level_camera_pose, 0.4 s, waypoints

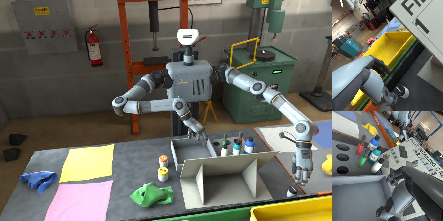R 141 809 1069, 0 100 -2, 79 -1 -61, 74, tips 16 2 123, 28 92 125, 6 93 125, -13 40 67. L 561 828 796, 0 100 -1, 19 1 98, 56, tips 17 -11 123, 27 -83 125, 6 -83 125, -13 -40 67. Base. Camera 1782, -2 50 87, 100 4 0
R535702517500600498579499439074t500500500i500500500m500500500r500500500 L640707449500600499519501598056t500500500i500500500m500500500r500500500 B500500500

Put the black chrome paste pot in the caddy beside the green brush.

R535702517500600499579499439074 L640718449500600500519501598056
